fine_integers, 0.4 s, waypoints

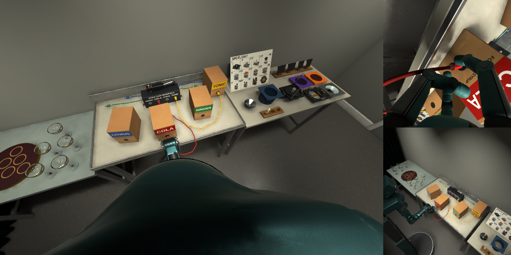R 485 57 898, 71 12 -70, 69 11 72, 34, tips 0 30 106, 20 12 154, -20 12 154. Base. Camera 96 -14 1706, 50 -11 -86, -20 -98 0
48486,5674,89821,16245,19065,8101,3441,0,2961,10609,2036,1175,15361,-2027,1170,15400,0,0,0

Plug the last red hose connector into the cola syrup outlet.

48477,5673,89820,16247,19067,8098,653,0,2941,10544,-495,-276,14179,317,-173,14404,14,0,2
